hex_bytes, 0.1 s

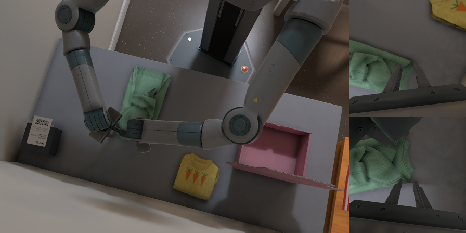R -253 1205 167, 0 100 0, -58 0 -82, 36. L -122 1205 130, 0 100 0, 19 0 -98, 37. Base. Camera 1245, 0 98 18, 100 0 0

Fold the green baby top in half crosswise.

800800800800800800B8C800800800800800800B5E800800800
